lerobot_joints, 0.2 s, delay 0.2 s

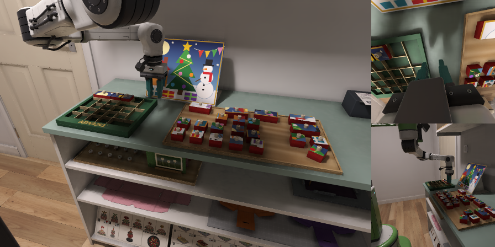R joints -74 76 103 111 -74 -85 -41, 690 108 87, -3 0 -100, 4 -100 0, 30. Torso joints 454. Base. Camera -86 -238 467, 82 23 -52, 27 -96 0
{"j1.pos": -74.3, "j2.pos": 76.4, "j3.pos": 102.8, "j4.pos": 110.9, "j5.pos": -73.5, "j6.pos": -84.6, "j7.pos": -41.3, "grip.pos": 31, "t1.pos": 454.1, "forward.pos": 0.0, "left.pos": 0.0, "turn_left.pos": 0.0}

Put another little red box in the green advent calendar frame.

{"j1.pos": -64.0, "j2.pos": 72.3, "j3.pos": 102.6, "j4.pos": 119.6, "j5.pos": -69.0, "j6.pos": -88.5, "j7.pos": -61.4, "grip.pos": 31, "t1.pos": 454.2, "forward.pos": 0.2, "left.pos": 0.0, "turn_left.pos": 0.0}
